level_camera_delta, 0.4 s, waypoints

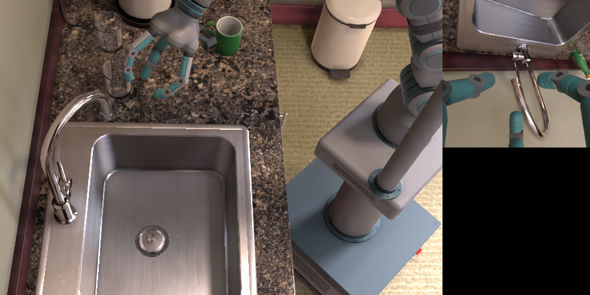R -89 1097 805, -50 71 -50, 5 -55 -83, 67, tips 0 -44 179, 37 22 179, -38 22 179. Camera 2274, 6 86 50, 100 -7 0

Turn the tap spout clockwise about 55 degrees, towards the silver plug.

R457431477492503505501t500500500i500501500m500500500
